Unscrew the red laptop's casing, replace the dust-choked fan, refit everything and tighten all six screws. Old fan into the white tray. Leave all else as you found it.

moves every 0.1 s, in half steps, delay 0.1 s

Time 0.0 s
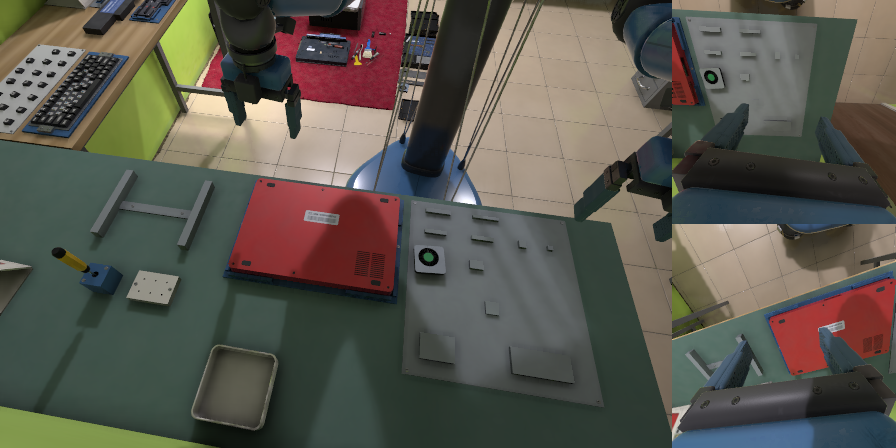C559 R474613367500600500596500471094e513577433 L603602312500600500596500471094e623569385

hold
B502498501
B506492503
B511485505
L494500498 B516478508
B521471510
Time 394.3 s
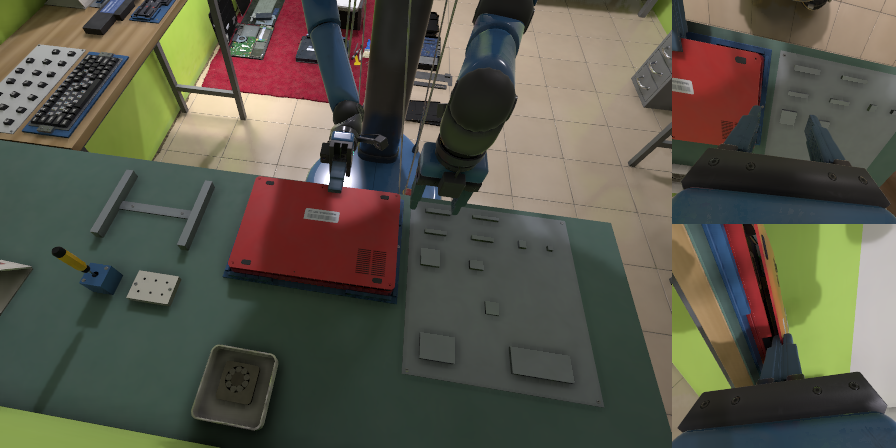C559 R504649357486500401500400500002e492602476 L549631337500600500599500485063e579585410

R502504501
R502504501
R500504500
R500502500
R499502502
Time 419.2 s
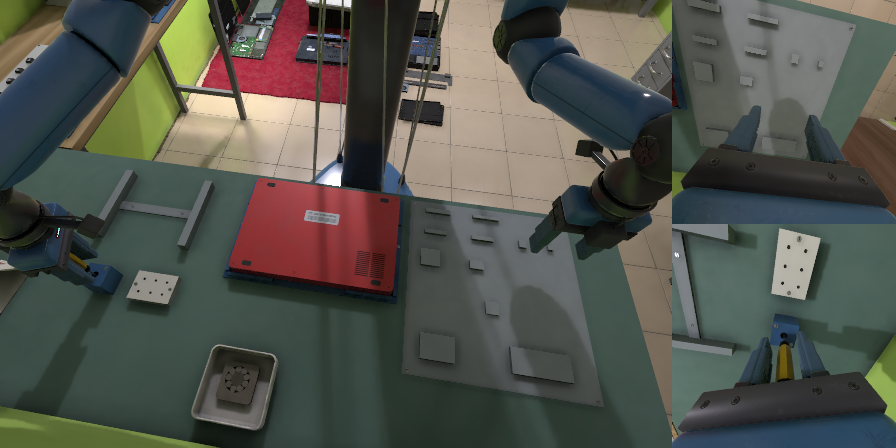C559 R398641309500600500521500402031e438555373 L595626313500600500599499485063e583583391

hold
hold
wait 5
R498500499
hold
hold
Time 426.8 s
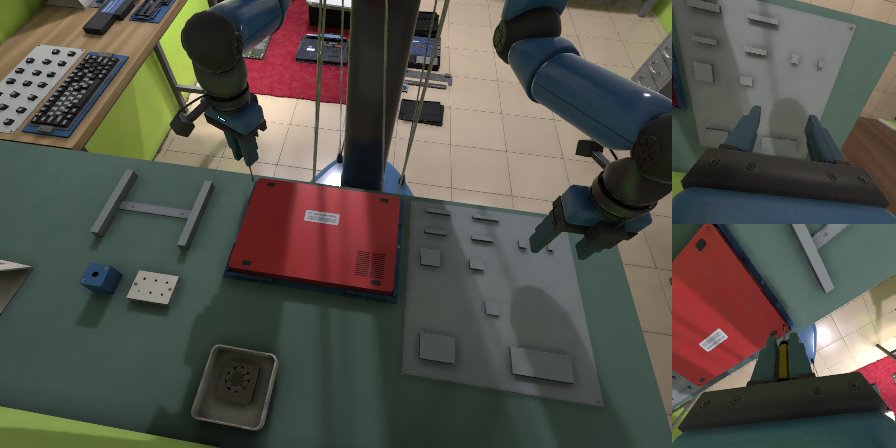C559 R463629364500600500411500545018e475585442 L595626313500600500599499485063e583583391

R513504516500474500500
R505502504501492498500
R500500500
R498498499500500500500
hold
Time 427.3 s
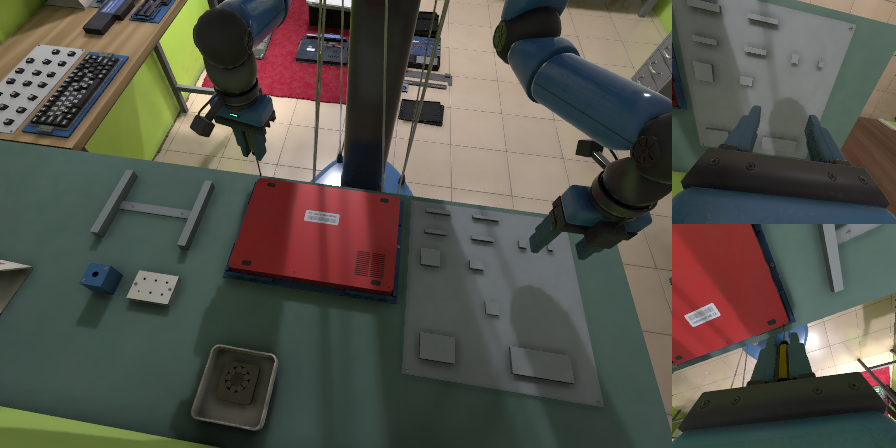C559 R465630366501600500406501534018e475585444 L595626313500600500599499485063e583583391

hold
R501506498
R500514496
R499514497
R500508500
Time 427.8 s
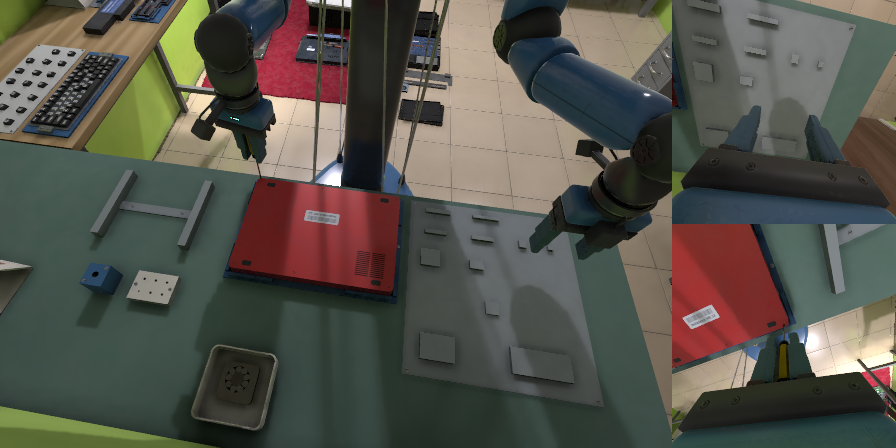C559 R465632366500600500406500534018e475585444 L595626313500600500599499485063e583583391

R500506500
R500504500
R500504500
hold
R500502500
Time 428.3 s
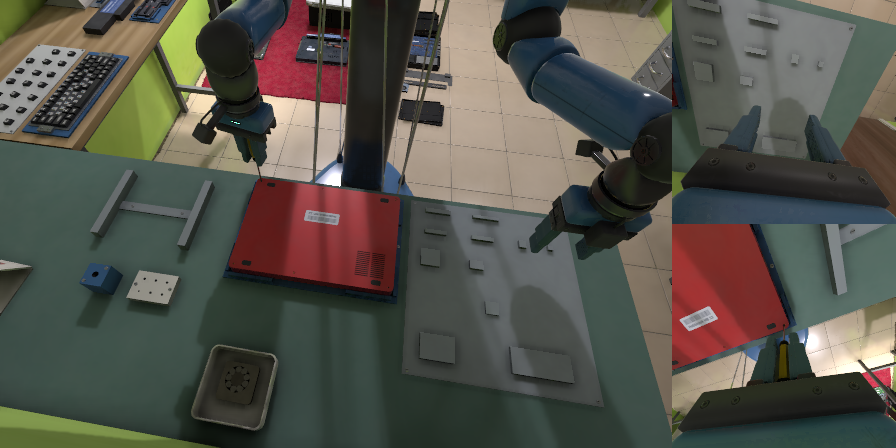C559 R465634365500600500406500534018e475585444 L595626313500600500599499485063e583583391

R500502500
hold
hold
R500500500
R500498500
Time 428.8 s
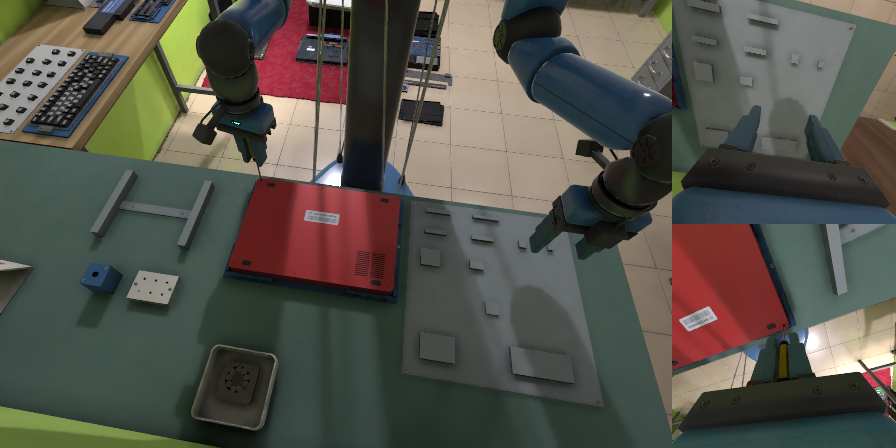C559 R465634365500600500406500534018e475585444 L595626313500600500599500485063e583583391

R499496502
R501496503
hold
hold
R500500500
R500502500
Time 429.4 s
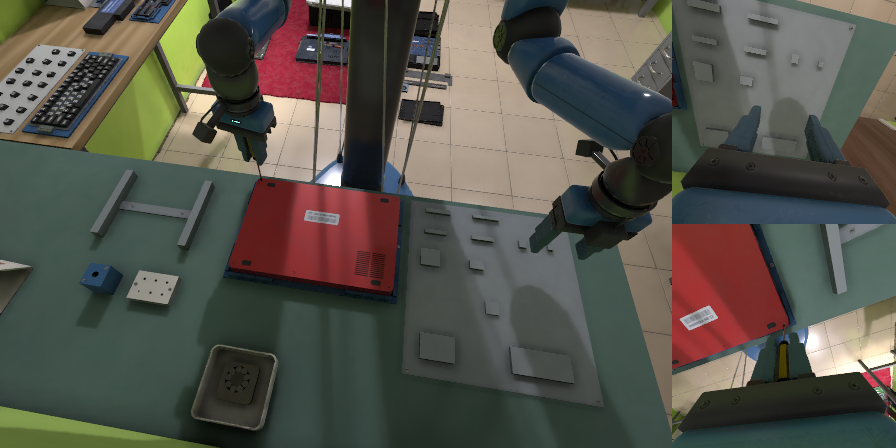C559 R465633366500600500406500534018e475585444 L595626313500600500599499485063e583583391

R500504500
R500504500
hold
hold
R499500502
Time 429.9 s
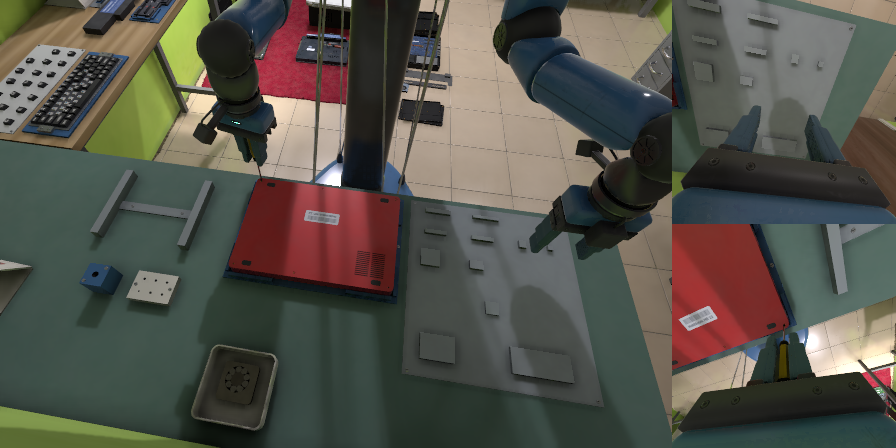C559 R465634366500600500406500534018e475585444 L595626313500600500599500485063e583583391

R499498502
R500496500
R500496500
hold
hold
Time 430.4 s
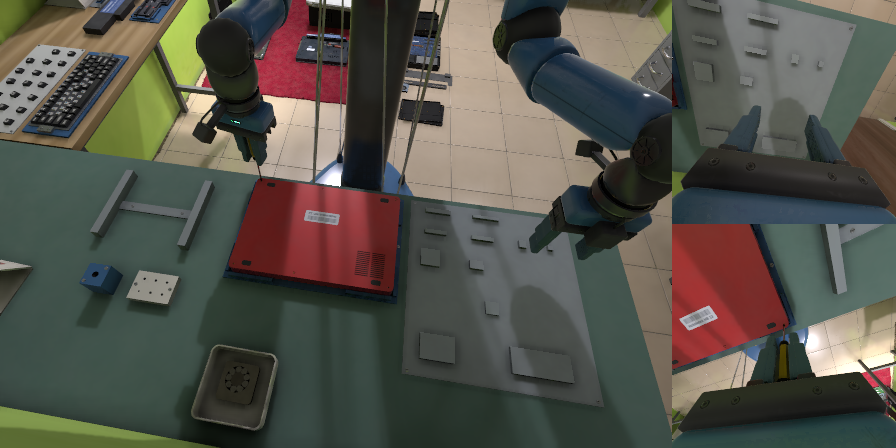C559 R465633366500600500406500534018e475585444 L595626313500600500599499485063e583583391

R498500499
R498502499
R500504500
R500504500
hold
hold
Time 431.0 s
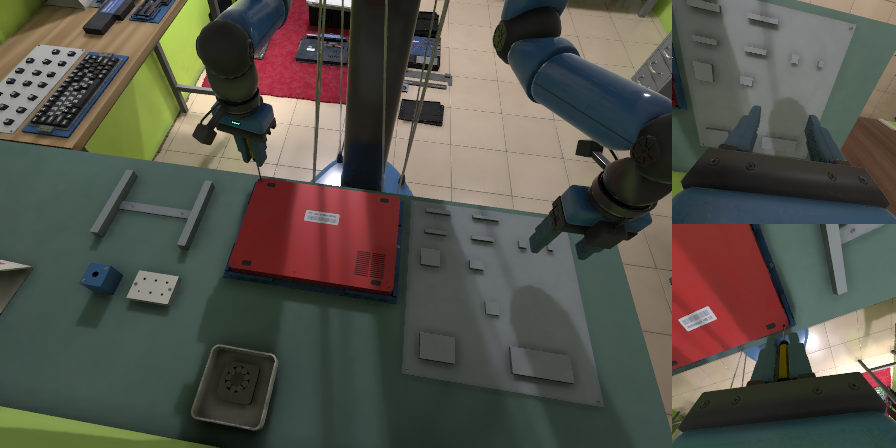C559 R465634366500600500406500534018e475585444 L595626313500600500599499485063e583583391

hold
R500500500
R500502500
R500504500
R500504500500508500500
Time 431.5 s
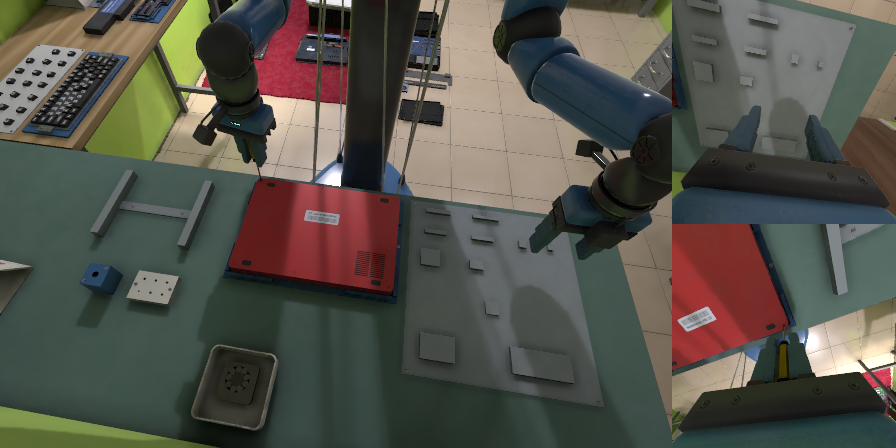C559 R465634366500600500406500534018e475585444 L595626313500600500599499485063e583583391

R500504500500546500500
R500504500500588500500
R500504500500606500500
R500504500500610500500
R500504500500610500500
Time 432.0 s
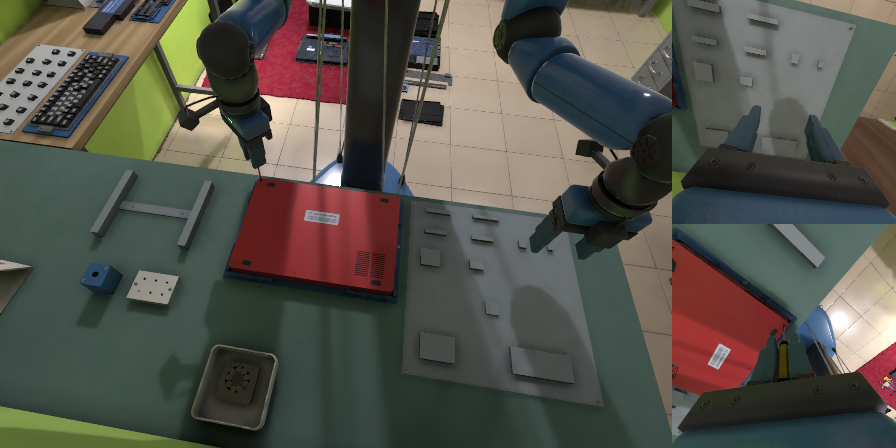C559 R465634366500600500455500589018e475585444 L595626313500600500599500485063e583583391

R500504500500610500500
R500504500502610501500
R500504500502610501500
R499504502500612500500
R499504502500610500500
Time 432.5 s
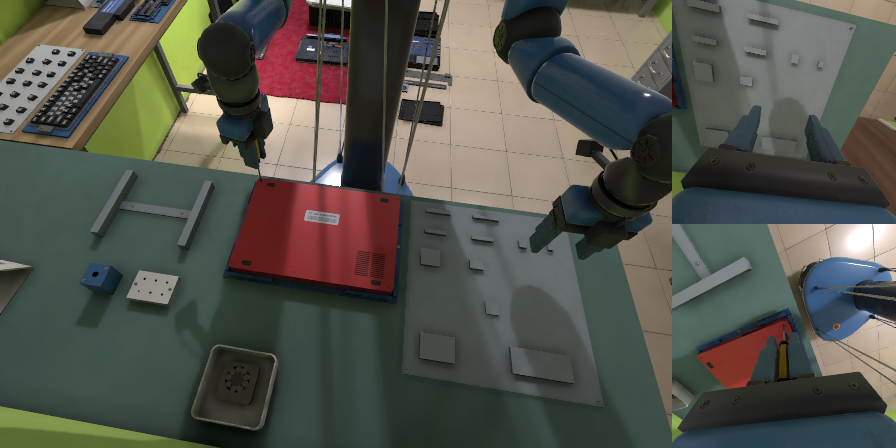C559 R465634365500600500546500589018e475585444 L595626313500600500599500485063e583583391

R499504502500610500500
R499504502500610500500
R499504502500610500500
R500504500503612499500
R500504500503610499500
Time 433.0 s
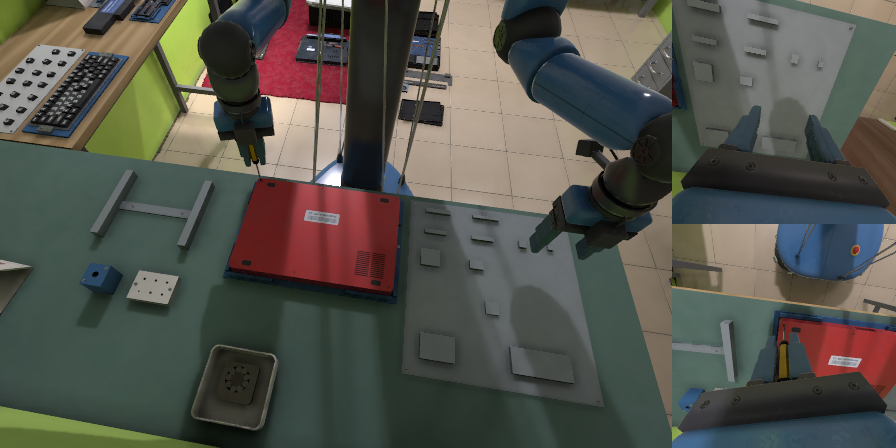C559 R465634365500600499600500495018e475585444 L595626313500600500599500485063e583583391

R499504502500610500500
R499504502500610500500
R499504502500610500500
R499504502500610500500
R499504502500610500500
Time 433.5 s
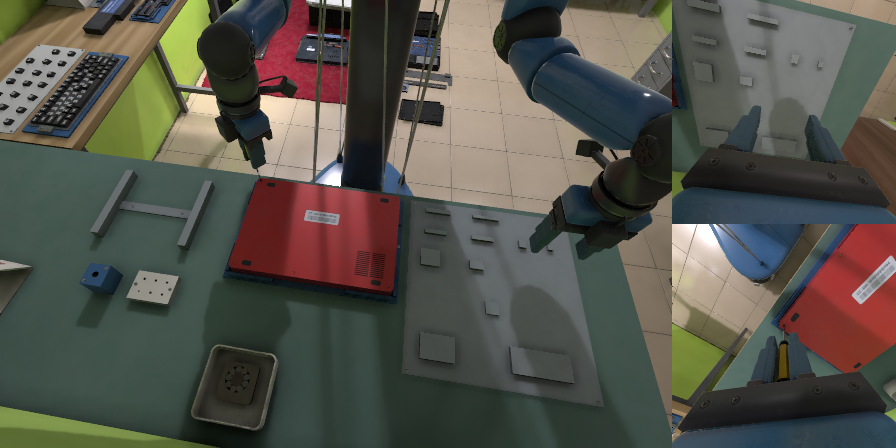C559 R465634365500600500546500411018e475585444 L595626313500600500599500485063e583583391

R500504500501612498500
R500504500500612500500
R502504501500610500500
R502504501500610500500
R500504500500610500500
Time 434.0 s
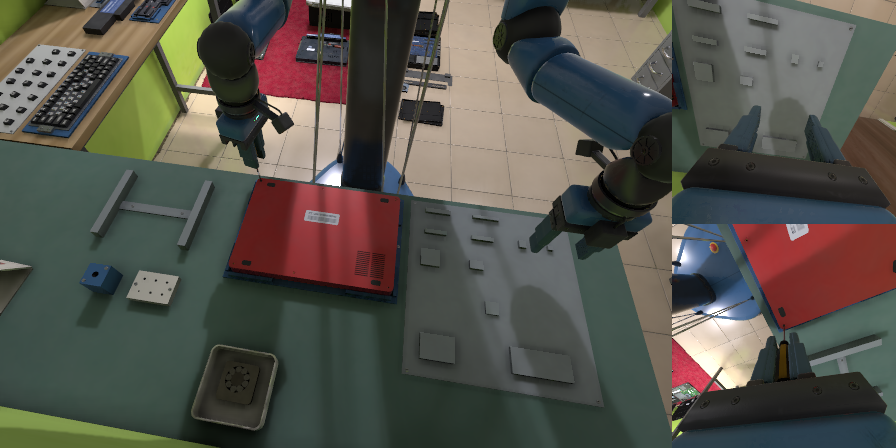C559 R465634366500600500446500416018e475585444 L595626313500600500599499485063e583583391

R500504500498610499500
R500504500498610499500
R500504500500604500500
R500504500500564500500
R500504500500522500500
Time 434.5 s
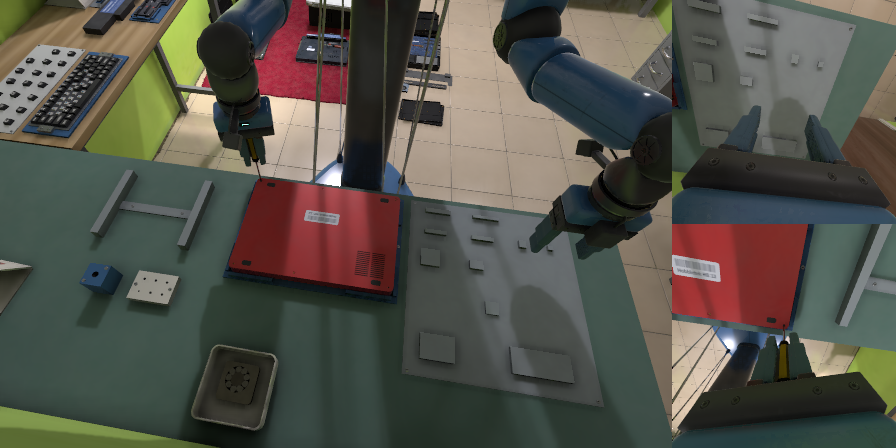C559 R465634366500600500401500489018e475585444 L595626314500600500599500485063e583583391

hold
R500504500500502500500
hold
hold
R500498500
R500492500500492500500
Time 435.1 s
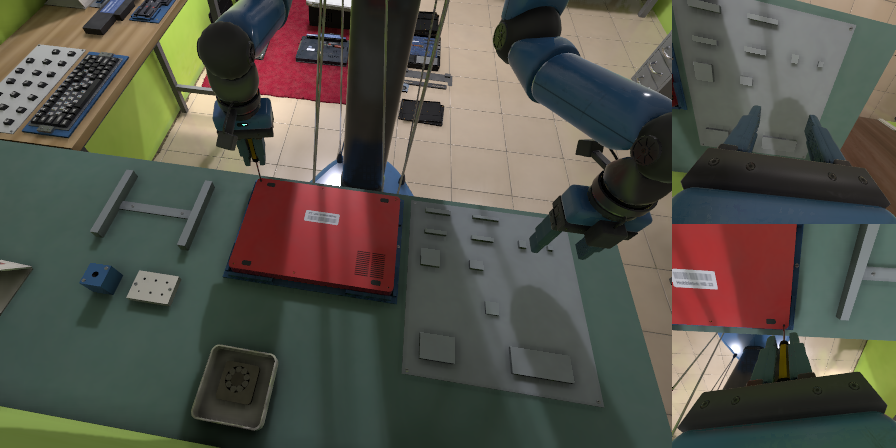C559 R465634366500600500400500491018e475585444 L595626313500600500599500485063e583583391

R500492500500454500500
R500496500500412500500
R499498502500394500500
R499496502500392500500
R500496500500392500500
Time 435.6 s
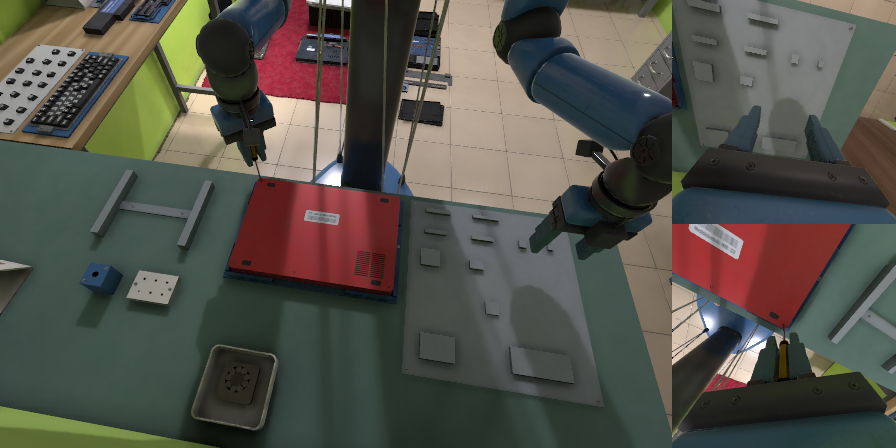C559 R465633366500600500420500440018e475585444 L595626313500600500599499485063e583583391

R500498500500392500500
R500498500500390500500
R502498501500390500500
R502498501501392498500
R500498500500390500500
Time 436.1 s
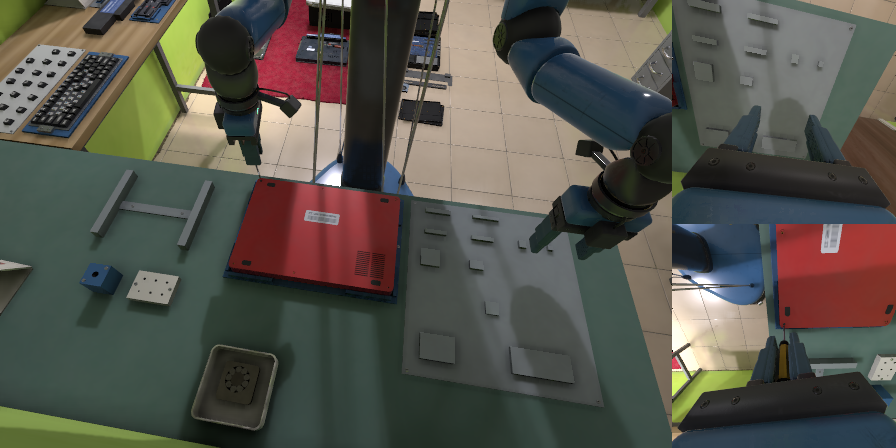C559 R465633366500600500522500402018e475585444 L595626313500600500599499485063e583583391

R500498500500390500500
R499498502500392500500
R499496502500392500500
R502496501500390500500
R502498501500390500500
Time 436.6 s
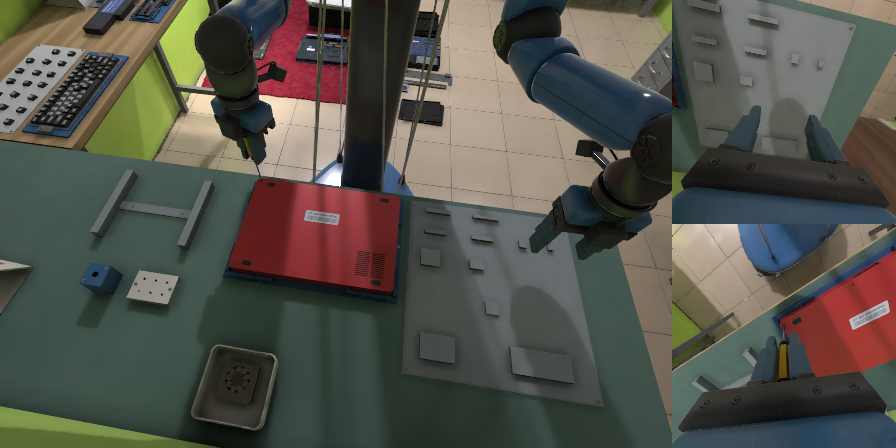C559 R465632366500600500595500470018e475585444 L595626313500600500599499485063e583583391

R500498500500392500500
R500498500500392500500
R500498500500390500500
R499498502500390500500
R501496503499392502500
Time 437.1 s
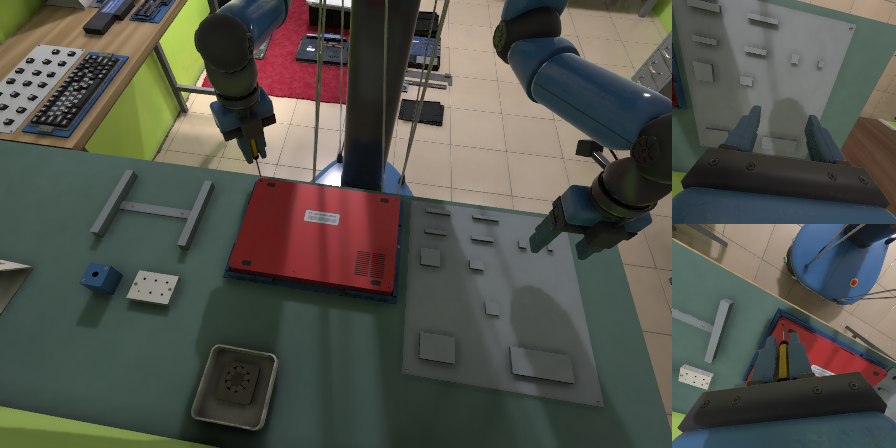C559 R465632366500600500574500567018e475585444 L595626313500600500599499485063e583583391

R501496503499392502500
R500498500500390500500
R500498500501390498500
R499498502500390500500
R499498502500392500500
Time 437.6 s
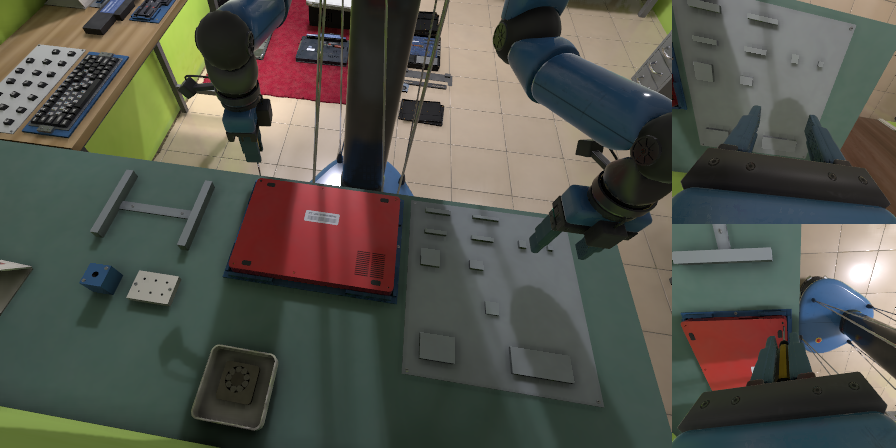C559 R465631366500600500490500599018e475585444 L595626313500600500599499485063e583583391

R502498501500392500500
R502498501500392500500
R499498502500398500500
R499498502500436500500
R500498500
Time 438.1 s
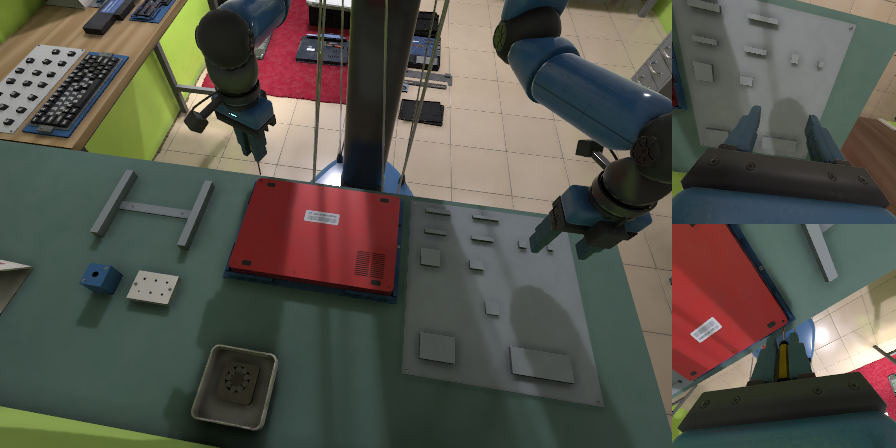C559 R465631366500600500410500544018e475585445 L595626313500600500599499485063e583583391

hold
hold
R499508497
R499516493
R498516495500498500500
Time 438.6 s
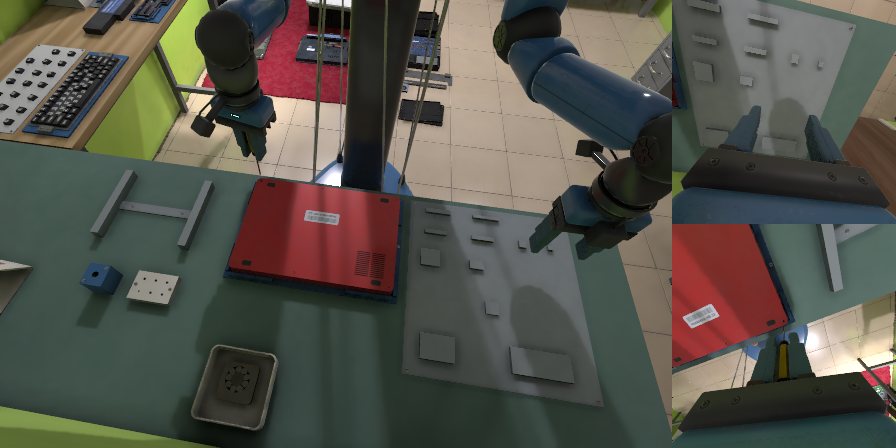C559 R465632366500600500406500535018e475585444 L595626313500600500599499485063e583583391

R499512497
R500510500
R500506500500508500500
R500504500498548499500
R500504500498588499500
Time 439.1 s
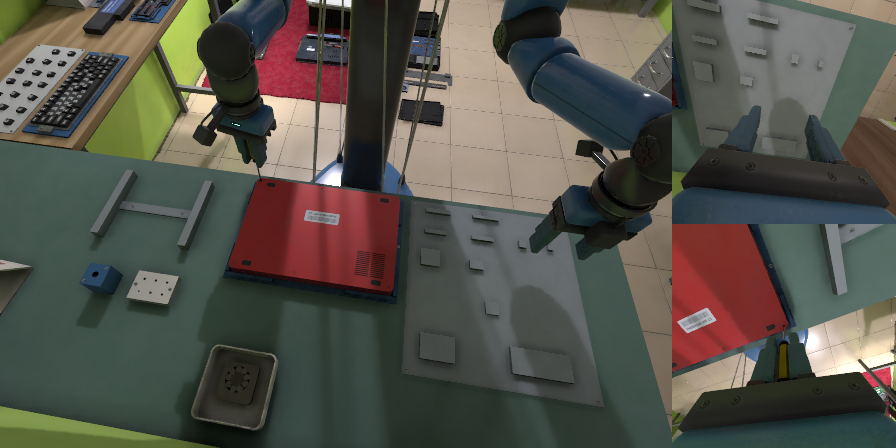C559 R465634365500600500409500541018e475585444 L595626313500600500599499485063e583582391

R500504500500606500500
R500504500500610500500
R500504500500610500500
R500504500501610498500
R500504500501610498500
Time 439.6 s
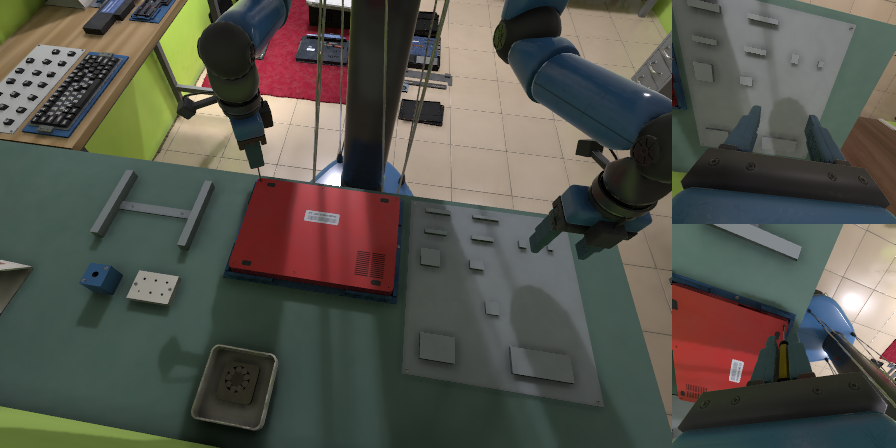C559 R465634365500600500485500599018e475585444 L595626313500600500599500485063e583583391

R500504500500610500500
R500504500500612500500
R500504500500612500500
R500504500500610500500
R500504500500610500500
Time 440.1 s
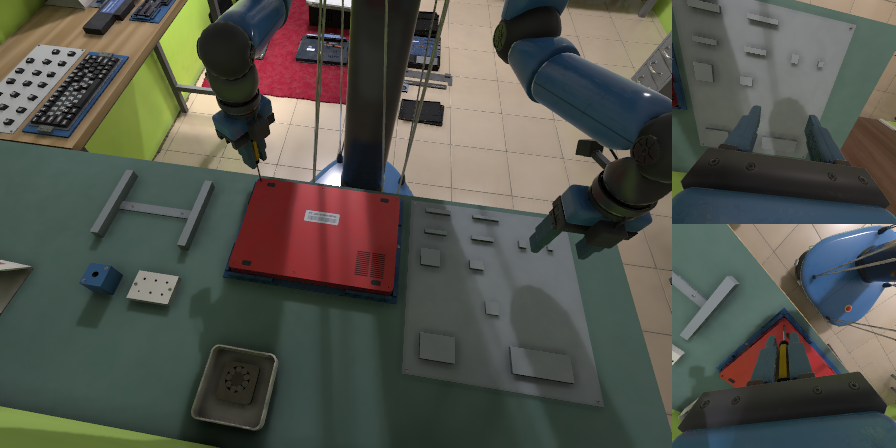C559 R465634365500600500571500570018e475585444 L595626314500600500599500485063e583583391

R500504500500610500500
R500504500500610500500
R498504499500610500500
R498504499500610500500
R500504500500610500500
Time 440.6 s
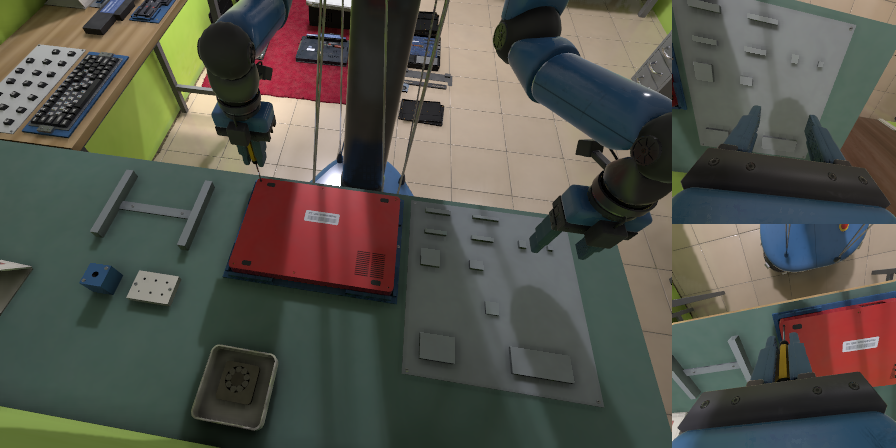C559 R465634365500600500594500465018e475585444 L595626313500600500599500485063e583583391

R500504500498612499500
R500504500498612499500
R498504499500610500500
R498504499500610500500
R500504500500610500500
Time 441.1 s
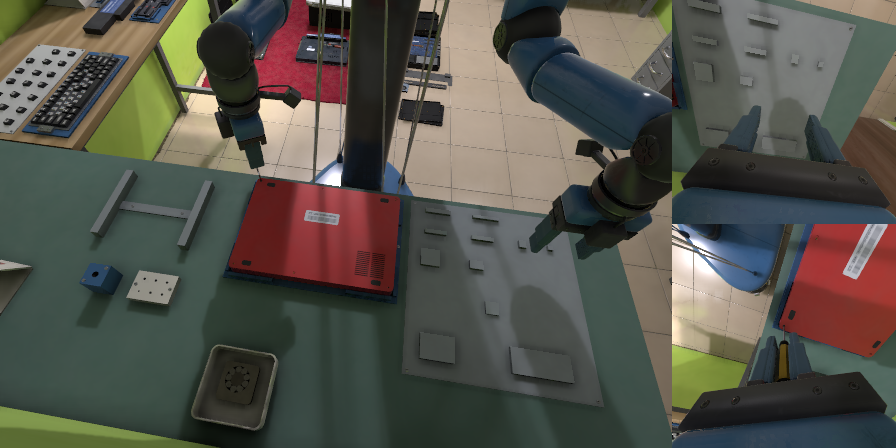C559 R465634365500600500516500401018e475585444 L595626314500600500599500485063e583583391

R500504500500610500500
R500504500500612500500
R500504500500612500500
R500504500500610500500
R500504500500610500500
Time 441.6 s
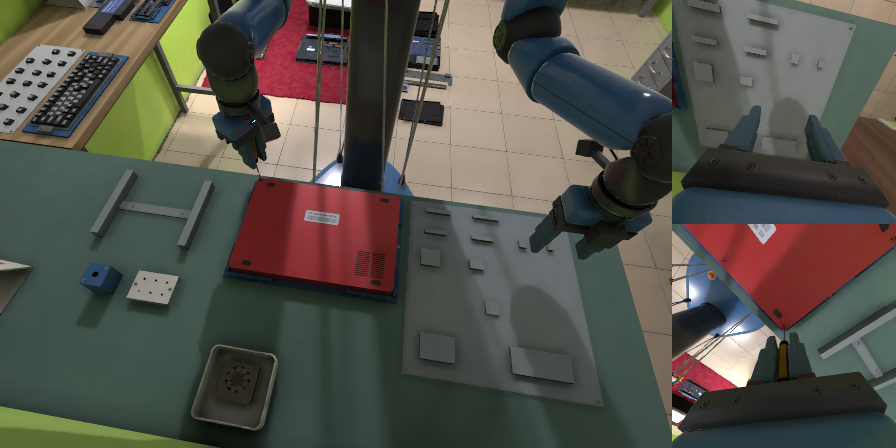C559 R465634365500600500430500429018e475585444 L595626313500600500599499485063e583583391

R500504500500602500500
R500504500500564500500
R500504500500524500500
hold
hold
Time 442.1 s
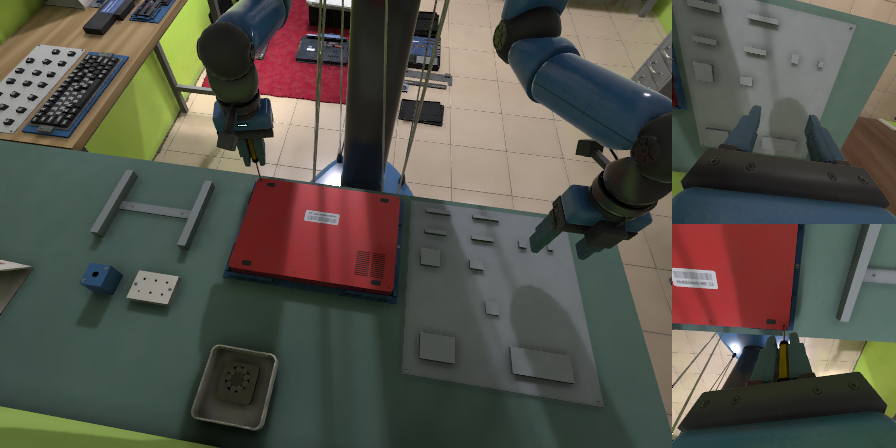C559 R465634365500600500400500491018e475585444 L595626313500600500599500485063e583583391

hold
R499498502
R499494502500492500500
R500494500500454500500
R500498500500412500500
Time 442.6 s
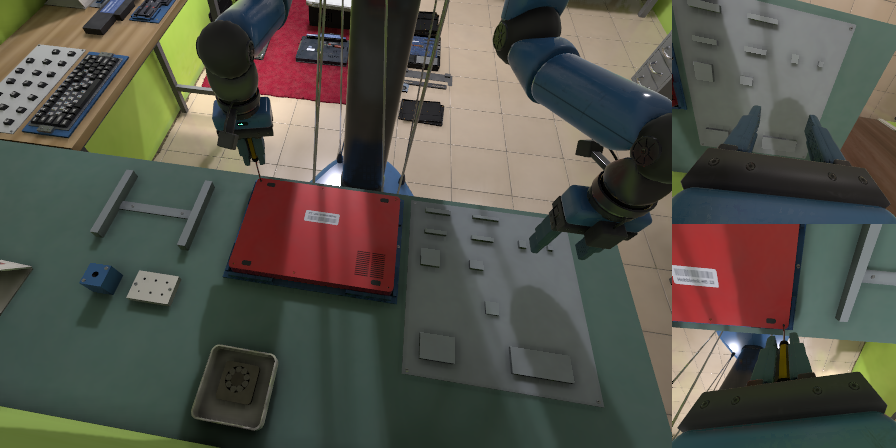C559 R465634366500600500403500476018e475585444 L595626313500600500599499485063e583583391

R500500500500394500500
R500500500500392500500
R500500500500392500500
R500500500500392500500
R500500500500392500500
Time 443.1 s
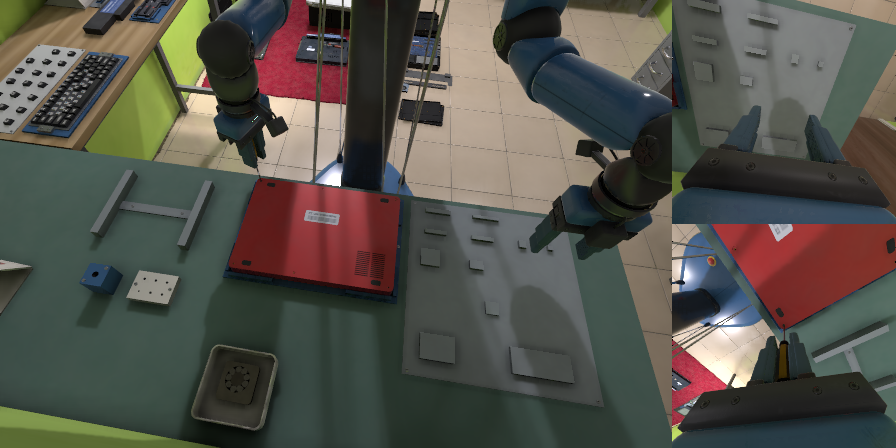C559 R465634365500600500470500405018e475585444 L595626313500600500599499485063e583583391

R500498500500392500500
R500498500500390500500
R500500500500390500500
R500500500500392500500
R500500500500392500500
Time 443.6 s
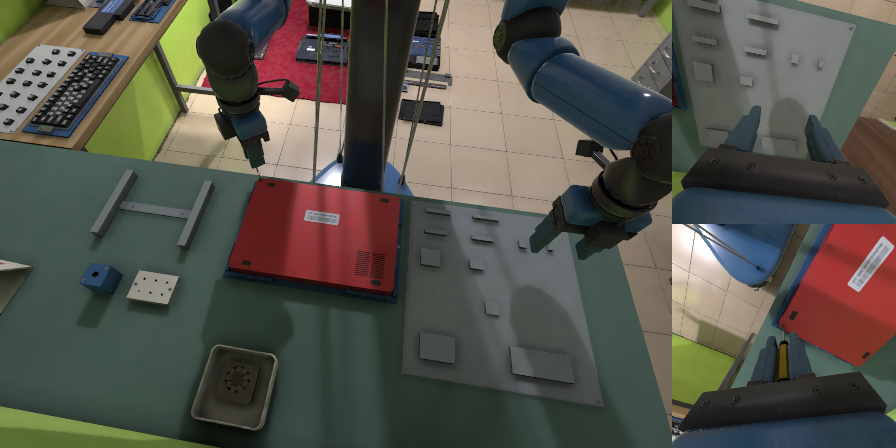C559 R465634365500600499567500426018e475585444 L595626313500600500599499485063e583583391

R500500500500390500500
R500500500500390500500
R500498500500392500500
R500498500500392500500
R500500500500390500500
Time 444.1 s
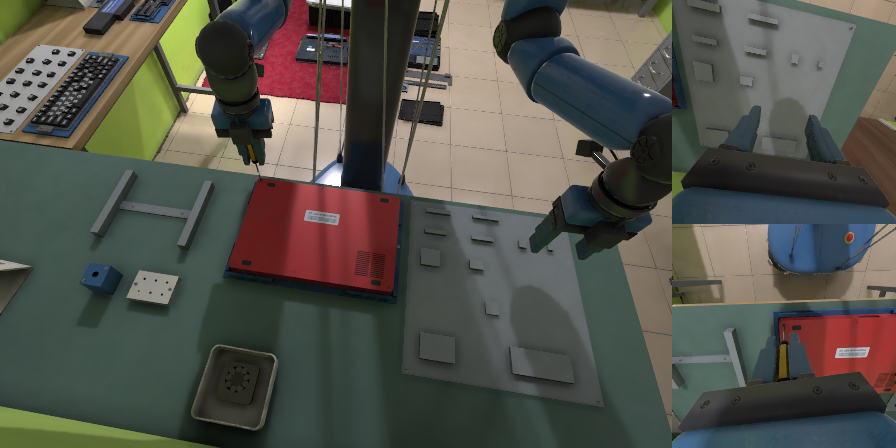C559 R465634365500600500599500511018e475585444 L595626313500600500599499485063e583583391

R500500500499390502500
R500500500499390502500
R501500503500390500500
R501498503500392500500
R500498500500392500500
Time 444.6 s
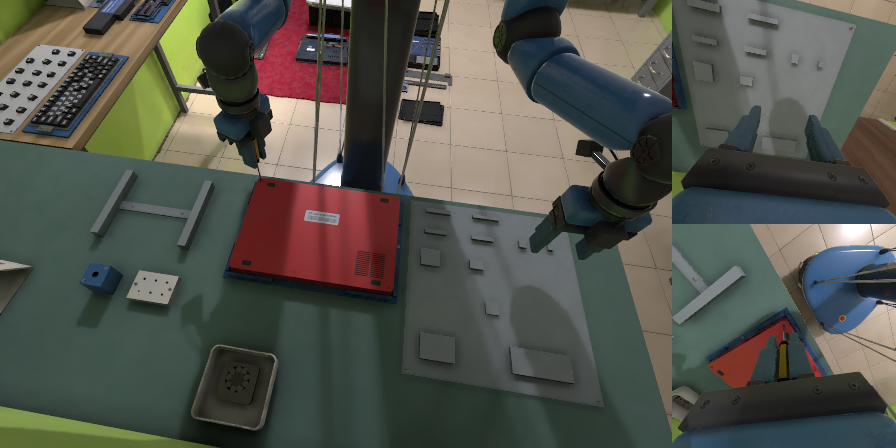C559 R465634365500600500531500595018e475585444 L595626313500600500599499485063e583583391

R500500500500390500500
R500500500500390500500
R500500500500392500500
R500500500500392500500
R499500502498390499500
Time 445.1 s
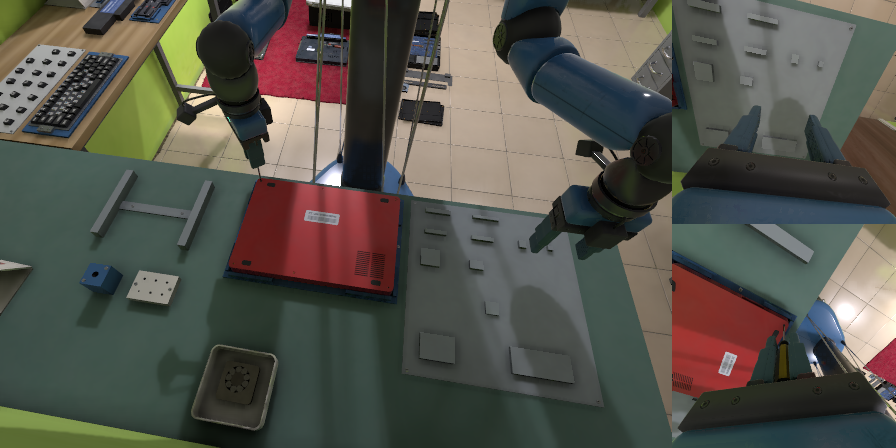C559 R465634365500600500434500575018e475585444 L595626313500600500599499485063e583583391

R499502502498398499500
R500504500500438500500
R500506500500486500500
R500504500500542500500
R500504500500588500500
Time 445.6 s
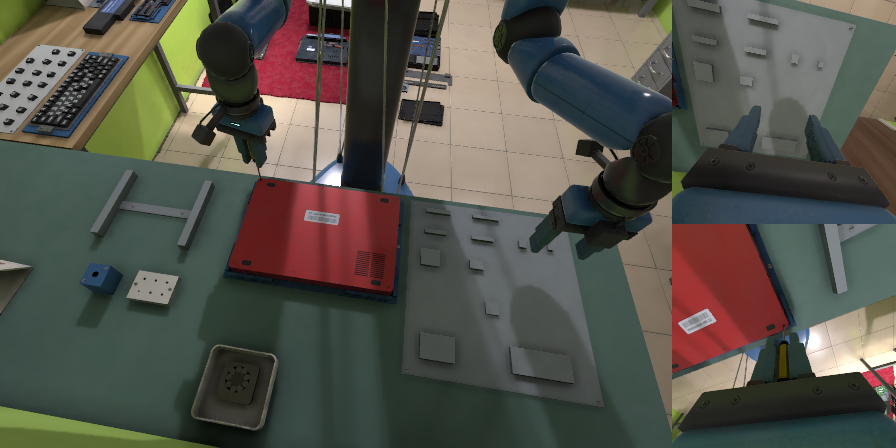C559 R465634366500600500412500548018e475585444 L595626313500600500599500485063e583582391

R500504500500608500500
R500504500500612500500
R500504500500612500500
R500504500500612500500
R500504500500612500500
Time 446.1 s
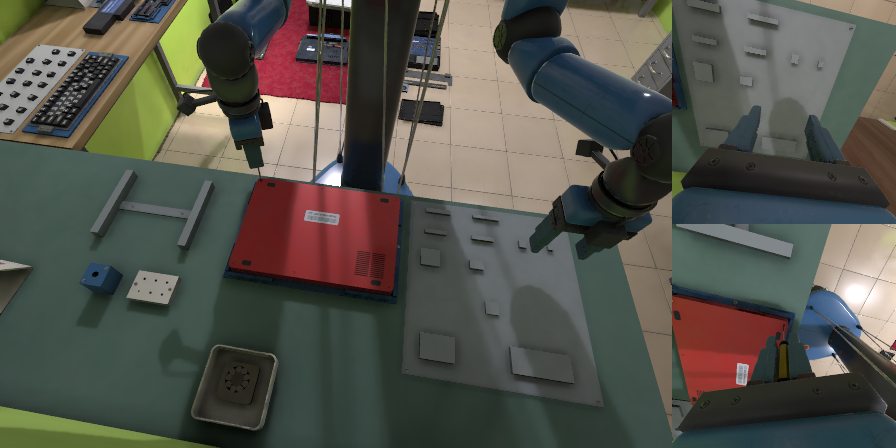C559 R465634366500600499485501599018e475585444 L595626313500600500599500485063e583583391

R500504500500610500500
R500504500500610500500
R500504500500612500500
R498504499501612498500
R498504499501612498500
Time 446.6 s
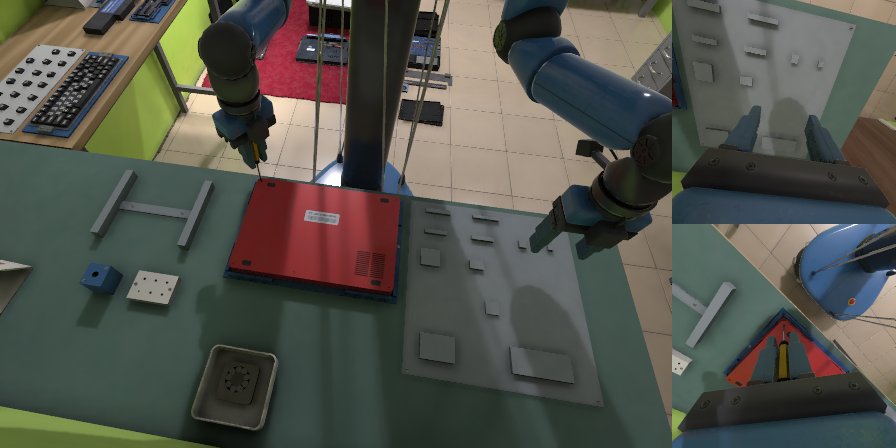C559 R465634365500600499584500555018e475585444 L595626313500600500599500485063e583583391

R500504500500612500500
R500504500500610500500
R500504500500612500500
R500504500500612500500
R500504500500612500500
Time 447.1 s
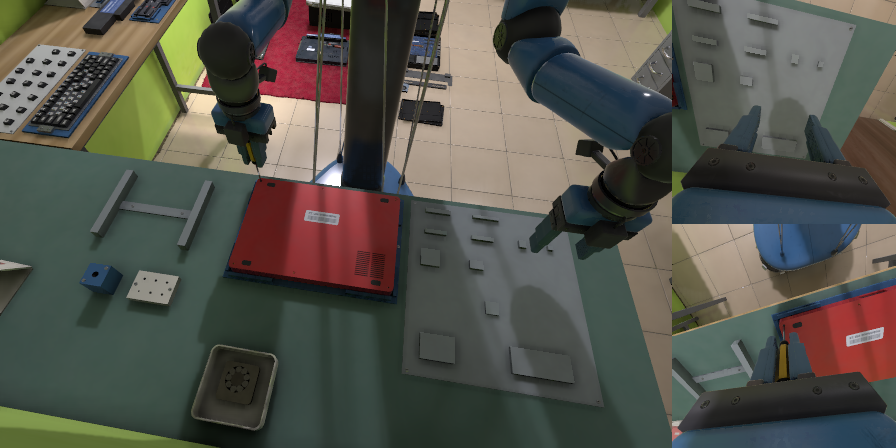C559 R465635365500600500593500465018e475585444 L595626313500600500599500485063e583583391

R500504500501612498500
R500504500501612498500
R500504500500612500500
R500504500500612500500
R500504500498610499500
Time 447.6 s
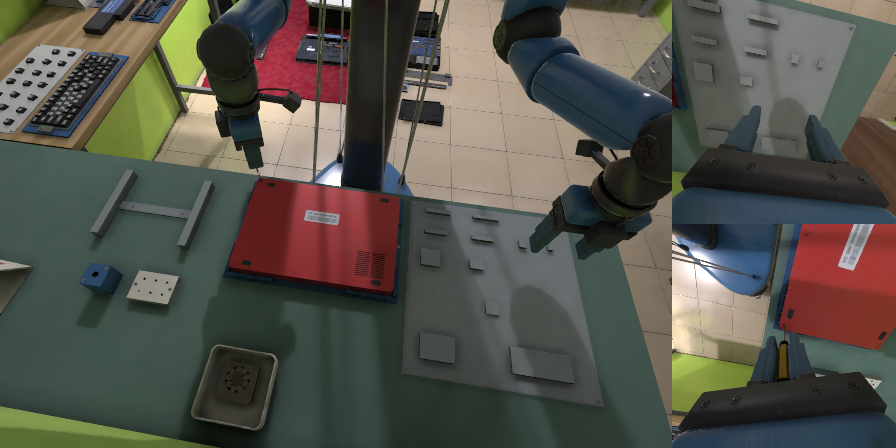C559 R465635365500600500506500400018e475585444 L595626313500600500599500485063e583583391

R500504500498610499500
R500504500500612500500
R500504500500612500500
R500504500500612500500
R500504500500612500500
